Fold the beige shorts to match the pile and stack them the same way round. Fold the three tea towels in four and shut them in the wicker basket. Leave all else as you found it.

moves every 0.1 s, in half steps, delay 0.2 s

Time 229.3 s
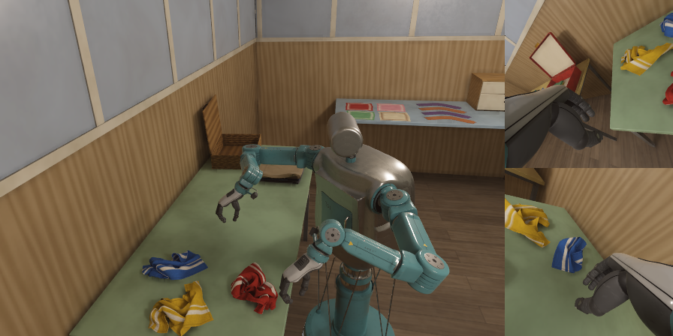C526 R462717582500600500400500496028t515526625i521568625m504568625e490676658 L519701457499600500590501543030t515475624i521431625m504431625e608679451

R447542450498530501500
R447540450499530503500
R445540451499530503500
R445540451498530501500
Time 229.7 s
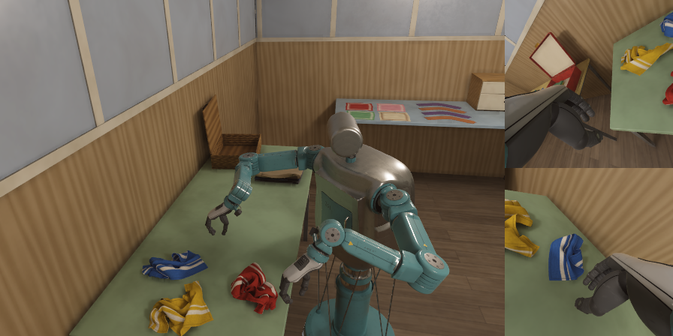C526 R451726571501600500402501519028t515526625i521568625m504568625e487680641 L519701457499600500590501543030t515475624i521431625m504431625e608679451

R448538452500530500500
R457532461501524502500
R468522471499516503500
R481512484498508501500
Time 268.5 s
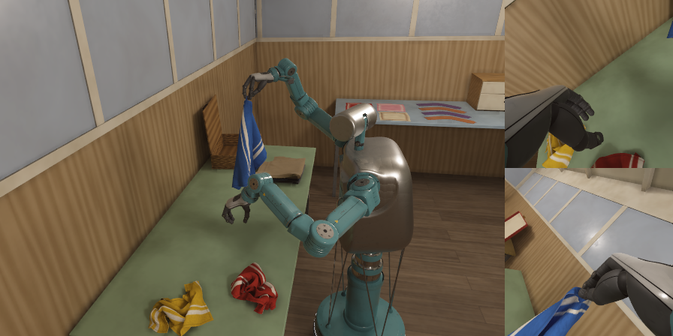C526 R489603650448582476425443466000t510545623i520540621m505555628e560635705 L475698555507598516597497477036t515478624i521428625m504428625e543679494

R507518501499480498500 L498486528518506491500
R507518501500480500500 L497486526521506492500
R506518499500480500500 L497486526521506492500
R506516499500478500500 L499488525519504493500
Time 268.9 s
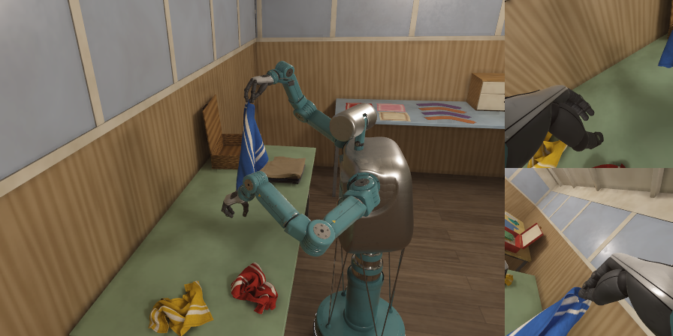C526 R491607650453582469431443455000t510545623i520539621m505555628e559639708 L475695561513595529596495472036t515478624i521428625m504428625e540680496

R505516502502478499500 L500488527519506493500
R507518501502480499500 L498488528518506491500
R508518498499480498500 L498488528518506491500
R506518499499480498500 L498486528521506492500
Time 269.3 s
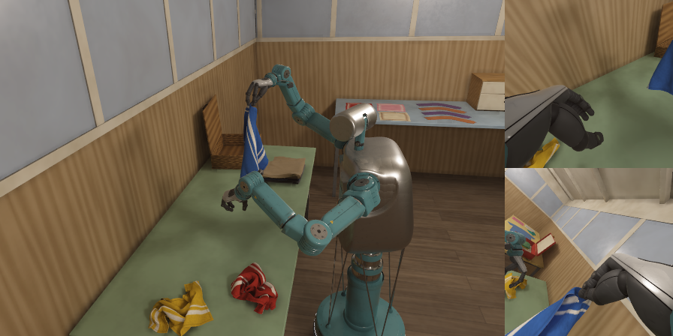C526 R492611650458583462439444444000t510545623i520539621m505556628e557644709 L475692567520589542594495467036t515478624i521428625m504428625e538682498

R507516501502480499500 L497488526521506492500
R506516499502480499500 L497488526519506493500
R506518499500478500500 L498488528518504491500
R506518499500478500500 L498488528518506491500
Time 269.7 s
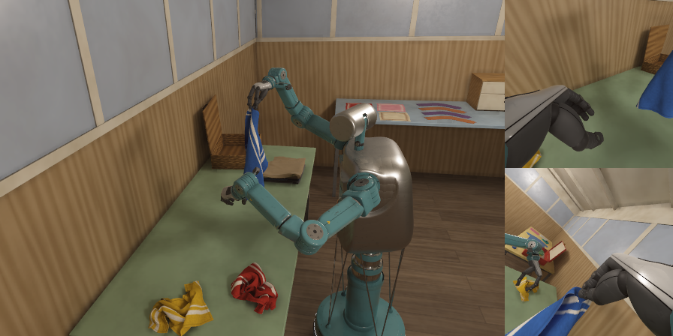C526 R494615649465583457448444436000t510545623i520539621m505556628e556647709 L474689574527580553592494462036t515478624i521428625m504428625e536683501

R507518501500480500500 L498488528519506493500
R506518499502480499500 L498488528521506492500
R506518499502480499500 L498488528520506490500
R506516499500480500500 L498488528518506491500
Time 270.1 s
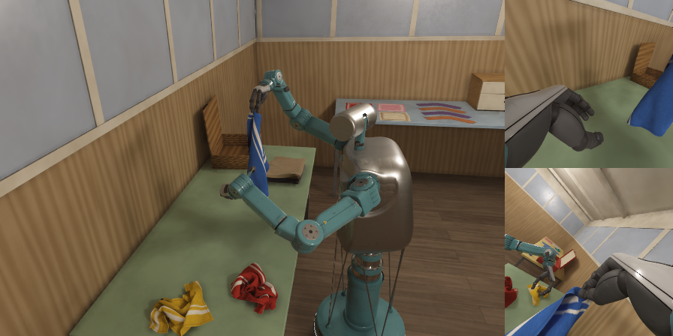C526 R496618649472583452458444428000t510545623i520538621m505556628e554651708 L474686580534571562590494457036t515478624i521428625m504428625e533685505

R506516499499480498500 L497488526519504493500
R506518499501478497500 L498488528519506493500
R506518499502478499500 L498490528519506493500
R506518499500480500500 L498488528521506492500e491508518
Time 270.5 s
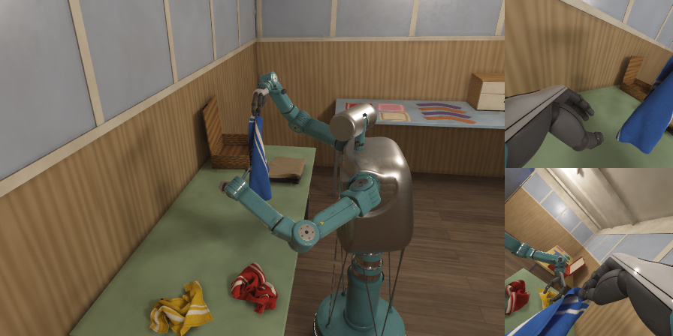C526 R498622649479583449469445423000t510546623i520538620m505556628e552653706 L474682586541559570588496453036t515478624i521428625m504428625e531688509

R506516499500480500500 L498488528520506490500
R506516499500480500500 L498488528518506491500
R506516499502480499500 L498490528519504493500
R506514499502484499500 L498492523515504495500
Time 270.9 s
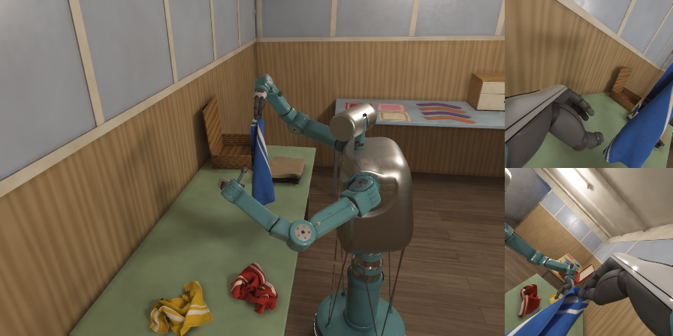C526 R499626649488584446482445419000t510546623i520538620m505556628e550654704 L473679592547546575585497448036t515478624i521428625m504428625e529690513

R504510498500488500500 L500494518511504495500
L500496509
hold
hold
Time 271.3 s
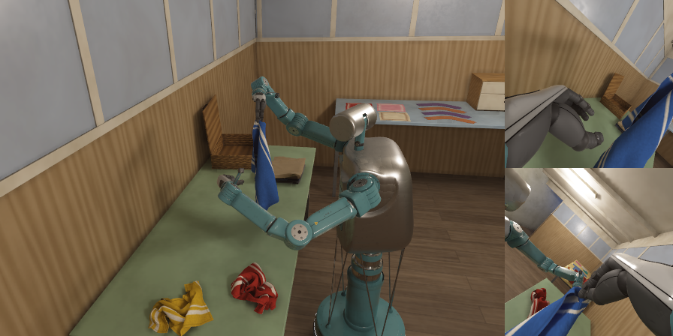C526 R501629648494584446491445417000t510546623i520538620m505557628e548654701 L473677597552535578583500445036t515478624i521428625m504428625e527693518

hold
hold
hold
hold
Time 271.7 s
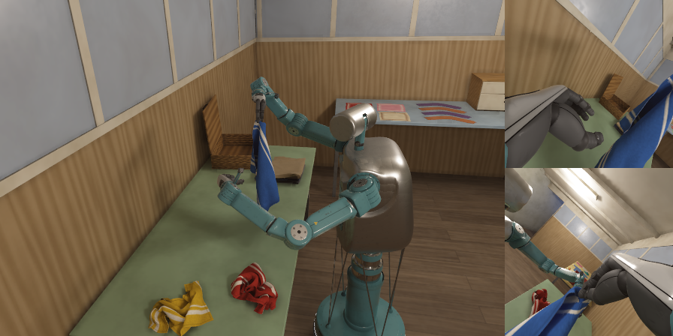C526 R501629648495584446492445417000t510546623i520538620m505557628e548655701 L473677598552534578583500445036t515478624i521428625m504428625e527693518

hold
hold
hold
hold
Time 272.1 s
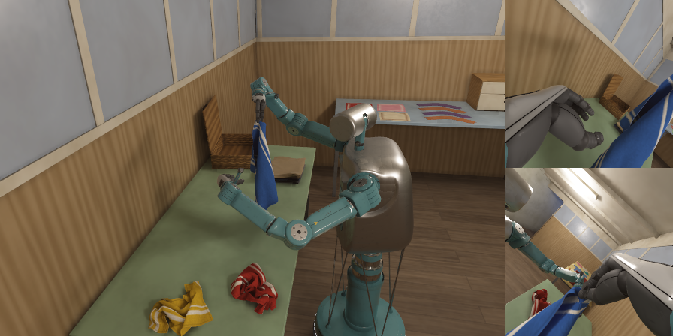C526 R501629648495584446492445417000t510546623i520538620m505557628e548655701 L473677598552534578583500445036t515478624i521428625m504428625e527693518

hold
hold
hold
hold
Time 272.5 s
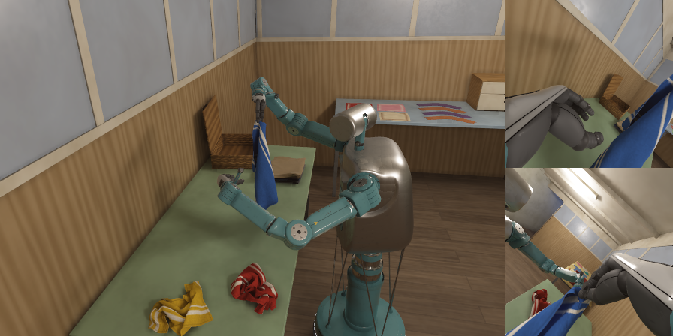C526 R501629648495584446492445417000t510546623i520538620m505557628e548655701 L473677598552534578583500445036t515478624i521428625m504428625e527693518

hold
hold
hold
hold
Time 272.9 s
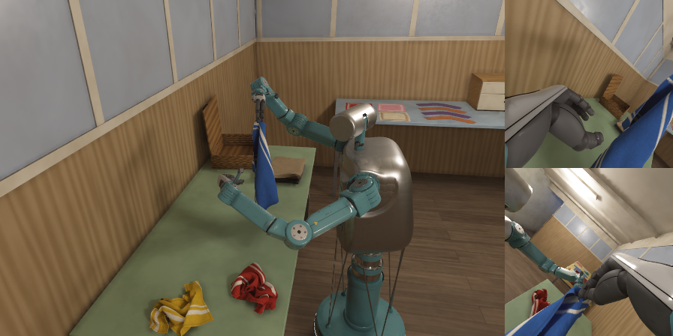C526 R501629648495584446492445417000t510546623i520538620m505557628e548655701 L473677598552534578583500445036t515478624i521428625m504428625e527693518

hold
hold
hold
hold
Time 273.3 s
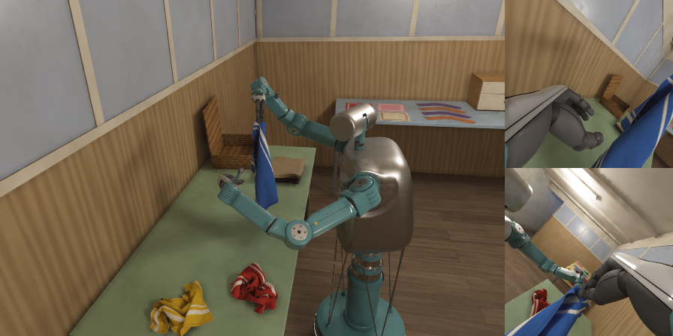C526 R501629648495584446492445417000t510546623i520538620m505557628e548655701 L473677598552534578583500445036t515478624i521428625m504428625e527693518

hold
hold
hold
hold
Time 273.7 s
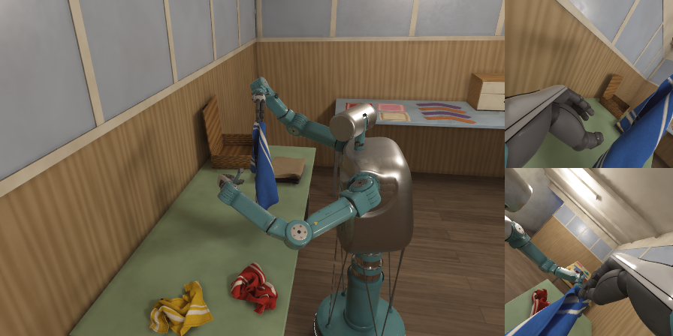C526 R501629648495584446492445417000t510546623i520538620m505557628e548655701 L473677598552534578583500445036t515478624i521428625m504428625e527693518

hold
hold
hold
hold
